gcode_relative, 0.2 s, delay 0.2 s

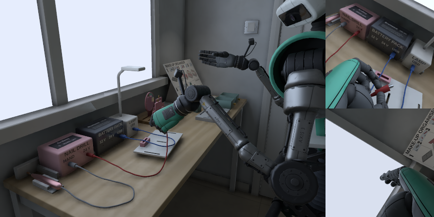R 534 -77 345, 48 86 17, 87 -48 1, 96, tips 15 -12 123, 21 106 124, 4 106 125, -13 107 122, -28 104 102. L 486 319 113, 50 -56 -66, -55 -80 26, 0, tips 18 -35 106, 19 -55 108, 7 -45 63, -10 -43 56, -22 -42 51. Base. Camera -33 933 417, 62 -73 -29, -77 -64 -1

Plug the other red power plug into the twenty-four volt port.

T2 G91 G1 X15.6 Y16.9 Z-4.3 A-1.6 B0.9 C7.9 S0.0
